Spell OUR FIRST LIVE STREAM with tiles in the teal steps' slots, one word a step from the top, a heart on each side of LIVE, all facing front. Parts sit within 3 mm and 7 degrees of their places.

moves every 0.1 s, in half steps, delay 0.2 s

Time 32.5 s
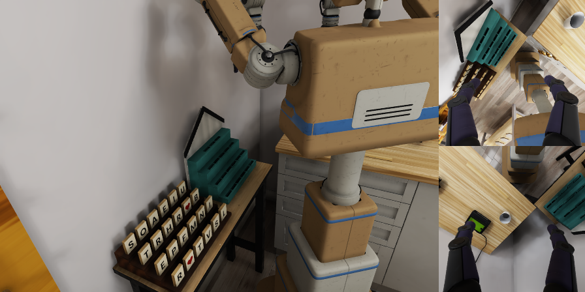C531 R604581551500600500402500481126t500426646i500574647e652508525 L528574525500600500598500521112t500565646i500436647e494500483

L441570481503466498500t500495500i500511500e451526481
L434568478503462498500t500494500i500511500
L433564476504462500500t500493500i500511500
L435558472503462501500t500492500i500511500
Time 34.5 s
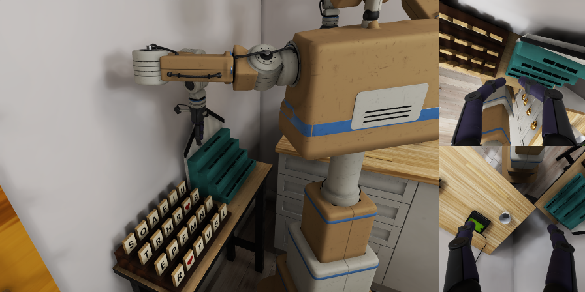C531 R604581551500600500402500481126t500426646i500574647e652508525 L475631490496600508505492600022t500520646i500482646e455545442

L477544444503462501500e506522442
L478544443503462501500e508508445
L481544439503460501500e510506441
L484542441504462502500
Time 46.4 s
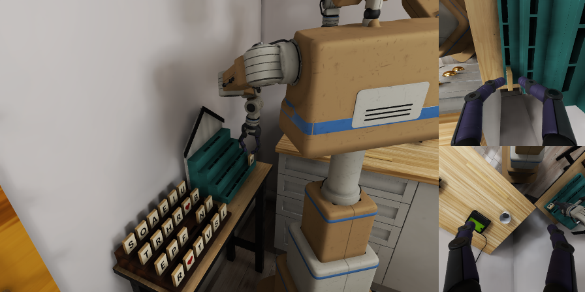C531 R604581551500600500402500481126t500426646i500574647e652508525 L524677544490599504412489545022t500520646i500481646e505581502

L426476416500500500500
L425478415
L422482410
L422484410498500501500
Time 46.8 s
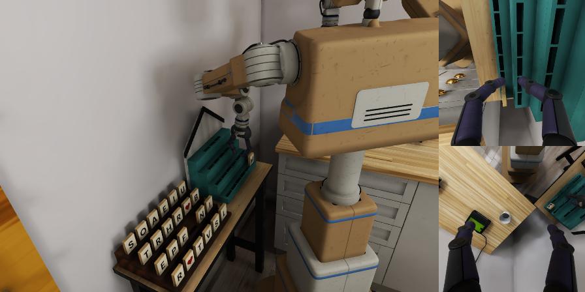C531 R604581551500600500402500481126t500426646i500574647e652508525 L511672529490599505412489545022t500520646i500481646e485579492

L422486410
L423488411
L422488414
L422492414500500500500
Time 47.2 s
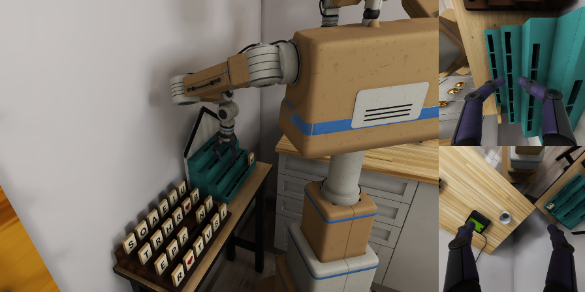C531 R604581551500600500402500481126t500426646i500574647e652508525 L495669510490599505412488545022t500520646i500481646e468575474

L421492412501500502500
L421494412
L421496412
L419498412
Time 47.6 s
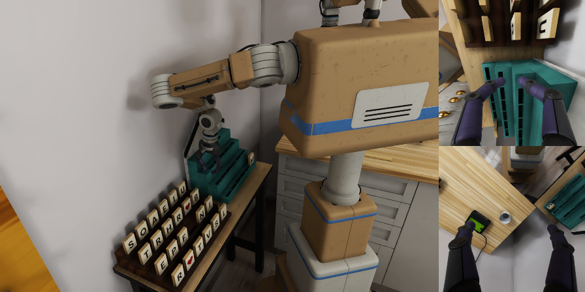C531 R604581551500600500402500481126t500426646i500574647e652508525 L479668493489599505412488545022t500520646i500481646e458567454

L420496413
L421496415501500502500
L420498413
L421500415
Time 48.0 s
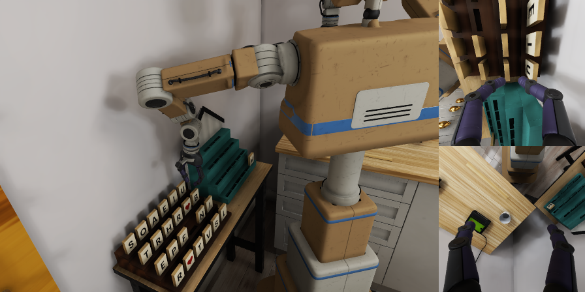C531 R604581551500600500402500481126t500426646i500574647e652508525 L462668475489599505412488545022t500520646i500481646e455558436

L424500420503500501500
L429500424
L435500430
L442500437e502496485
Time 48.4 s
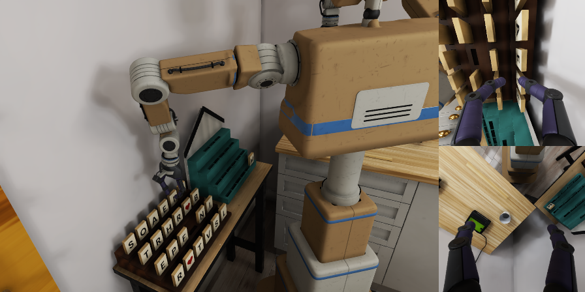C531 R604581551500600500402500481126t500426646i500574647e652508525 L446668458488599506412487545022t500520646i500481646e456550426

L455500450
L466498460
L483498477
L495500492
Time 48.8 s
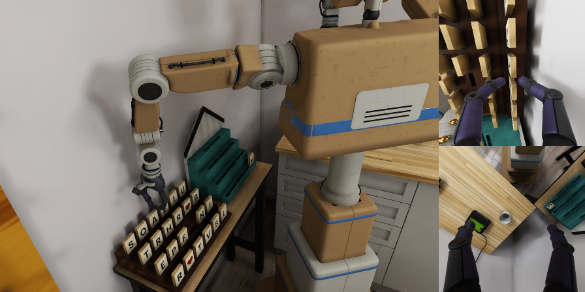C531 R604581551500600499402500481126t500426646i500574647e652508525 L433669445488599506412487545022t500520646i500481646e457548423

hold
hold
hold
hold
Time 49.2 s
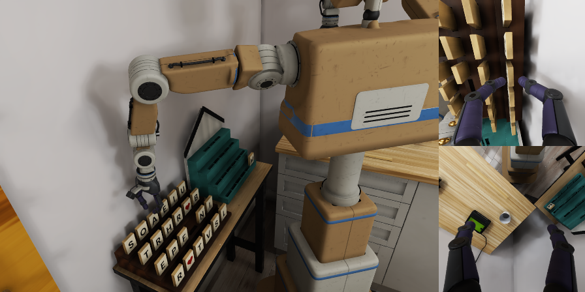C531 R604581551500600500402500481126t500426646i500574647e652508525 L431669443488599506412487545022t500520646i500481646e457548423

L503496498
L503502498
L503512501
L503520501
L503524501
L502522499t500496500i500504500
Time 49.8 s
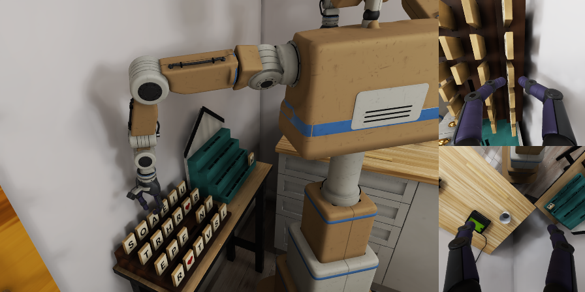C531 R604581551500600500402500481126t500426646i500574647e652508525 L431671443488599506412487545022t500520646i500481646e457549423

L503514498
L502504496t500496500i500504500
Lt500496500i500505500
Lt500496500
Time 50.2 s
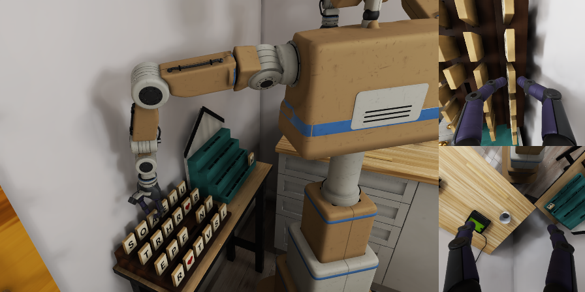C531 R604581551500600500402500481126t500426646i500574647e652508525 L431675443488599506412487545016t500517646i500484646e456553426

Lt500496500i500505500
L503490501t500499500i500503499
L503480501t500495498i500509496
L503466498t500491496i500514493
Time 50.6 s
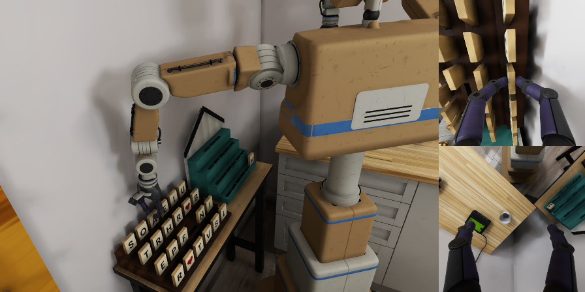C531 R604581551500600500402500481126t500426646i500574647e652508525 L431676443488599506412487545009t500513646i500487647e456553426

L502448496t500490495i500515493
L510440494t500489495i500515493
L525442487
L538452485t500490496e512466466
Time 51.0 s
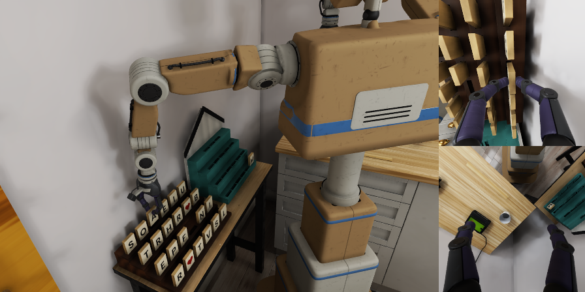C531 R604581551500600500402500481126t500426646i500574647e652508525 L431670443488599506412486545007t500512646i500489646e457548423

L547460492
L554468504
L562478516
L570484529
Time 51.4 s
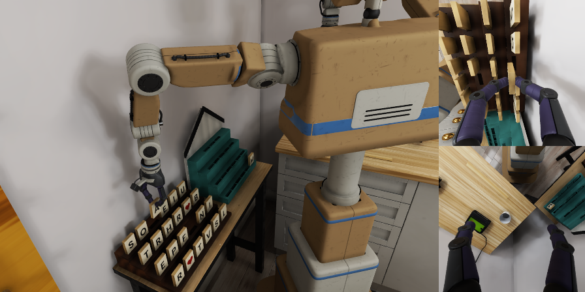C531 R604581551500600500402500481126t500426646i500574647e652508525 L437660441488599506412486545007t500512645i500489646e460539416

L573490541
L577496551
L578500560
L581504569
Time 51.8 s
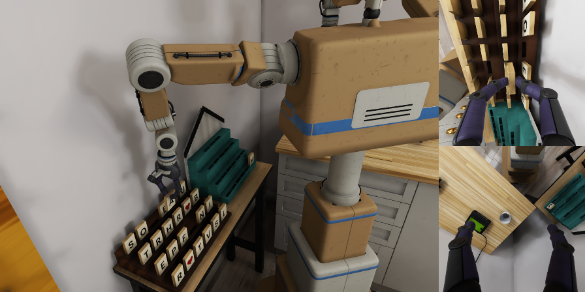C531 R604581551500600500402500481126t500426646i500574647e652508525 L451657447488599506412486545007t500512645i500489646e460538415

L585508574
L585512579499500498500
L582514581
L582516585
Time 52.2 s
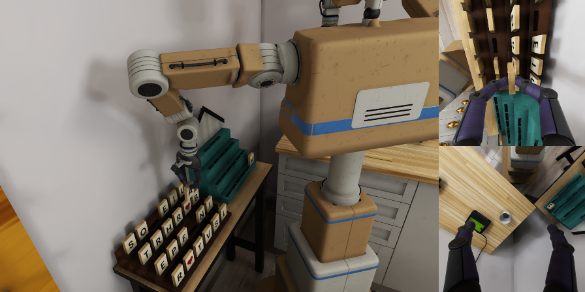C531 R604581551500600500402500481126t500426646i500574647e652508525 L467658461488599506412486545007t500512645i500489646e457547424

L583518587
L579520588
L576522587e536564621
L575524590
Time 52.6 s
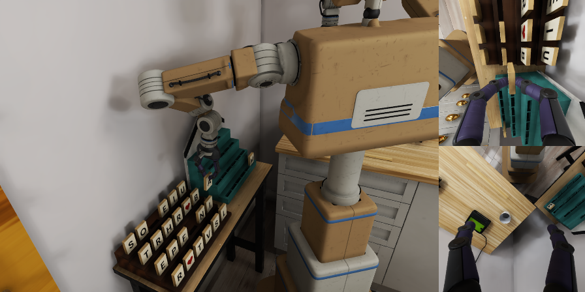C531 R604581551500600500402500481126t500426646i500574647e652508525 L483662479489599506412487545007t500512645i500489646e456563444

L573524589
L573526586e563534604
L569526587500500500500e568524597
L564526587e569522584
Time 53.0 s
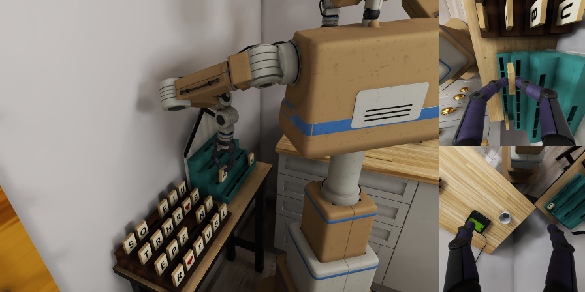C531 R604581551500600500402500481126t500426646i500574647e652508525 L497667498489599506412487545007t500512645i500489646e465575467

L563528585e575524574
L559528583
L555526576
L549524571502500499500
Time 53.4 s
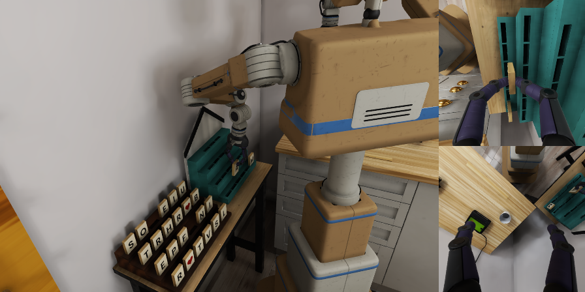C531 R604581551500600500402500481126t500426646i500574647e652508525 L510674516489599505412488545007t500512645i500489646e479580485

L543522561
L535520551
L524516539
L516510525
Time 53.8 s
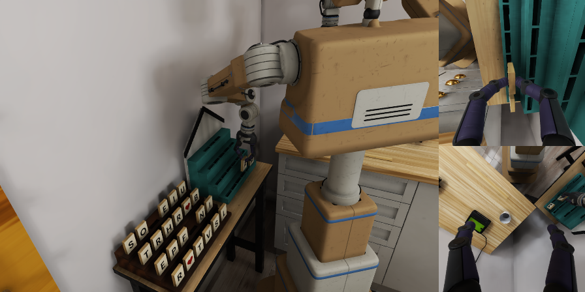C531 R604581551500600500402500481126t500426646i500574647e652508525 L519679530490599505411489545007t500512645i500489646e494584495

L509504511
hold
hold
hold
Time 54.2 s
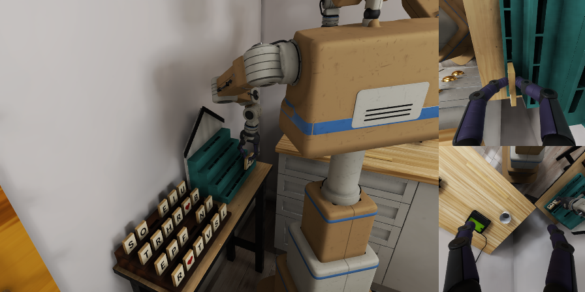C531 R604581551500600500402500481126t500426646i500574647e652508525 L523683538490599505412488545007t500512645i500489646e501585499

hold
hold
L500498496
L500500496
L500504496499502498500
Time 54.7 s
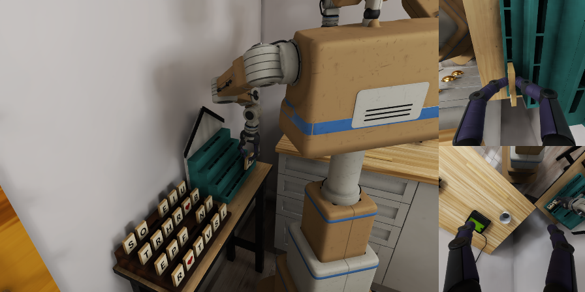C531 R604581551500600500402500481126t500426646i500574647e652508525 L523683538490599505412488545007t500512645i500489646e501585499

L502506496
L502508496
L501508497
L501510497
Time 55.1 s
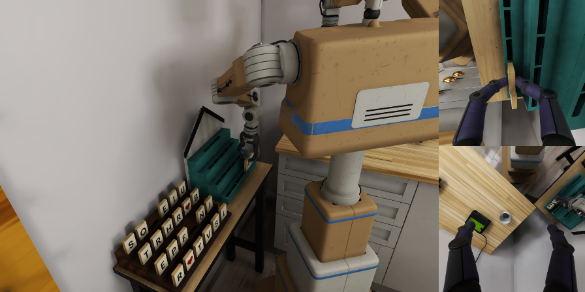C531 R604581551500600500402500481126t500426646i500574647e652508525 L523684537490599505412489546007t500512645i500489646e501585498

L501510497
L501506497
hold
L501496497
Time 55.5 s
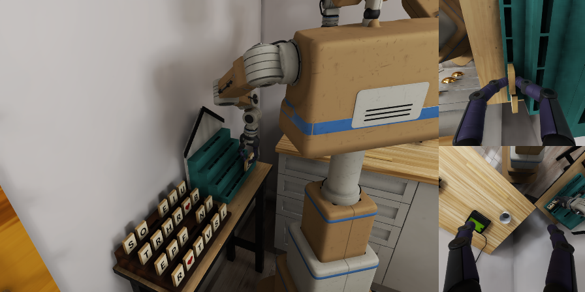C531 R604581551500600500402500481126t500426646i500574647e652508525 L523687537490599505412489546007t500512645i500489646e502587498

hold
hold
hold
hold
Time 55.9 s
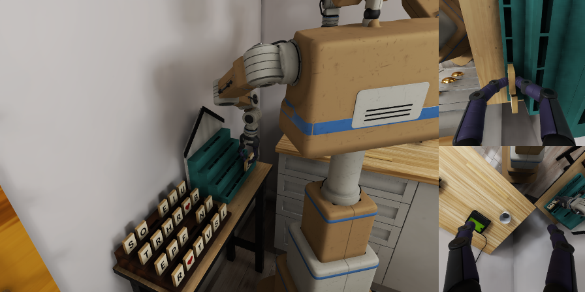C531 R604581551500600500402500481126t500426646i500574647e652508525 L523687537490599505412489546007t500512645i500489646e502587498

hold
L503496498t500493497i500510496
L503494498t500498499i500503499
Lt500501500i500499500
Lt500503500i500497500
L501494497t500505500i500495500
